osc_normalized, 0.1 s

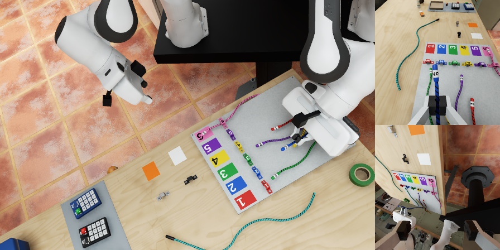R 517 -363 1019, 11 53 -84, -82 -44 -38, 80. L 615 68 943, 48 -60 -64, -78 -63 1, 5. Camera 1003 -4 1793, -43 -24 -87, -13 97 -21

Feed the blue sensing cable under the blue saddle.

[0.000, -0.001, 0.000, 0.000, 0.000, 0.000, -1.00, 0.034, -0.057, -0.128, 0.046, 0.031, -0.003, 1.00]
